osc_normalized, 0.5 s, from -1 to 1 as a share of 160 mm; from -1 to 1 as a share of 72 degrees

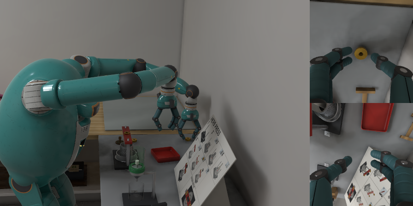R 481 43 998, 0 0 -100, 82 58 0, 37, tips 0 -27 145, 12 26 146, -12 26 146. L 576 371 829, 0 1 -100, 97 26 0, 37, tips 0 28 146, 12 -26 147, -12 -26 146. Base. Camera 596 -1598 1655, -10 94 -32, 99 12 5

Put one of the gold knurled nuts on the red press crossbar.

[0.000, 0.000, 0.000, 0.000, 0.000, 0.000, 0.41, 0.000, 0.000, 0.000, 0.000, 0.000, 0.000, 0.000, 0.000, 0.000, -0.001, 0.004, -0.073, 0.001, 0.003, 0.000, 0.44, 0.000, -0.016, 0.000, 0.000, 0.012, 0.000, 0.000, 0.013, 0.000, 0.000, 0.000, 0.000]
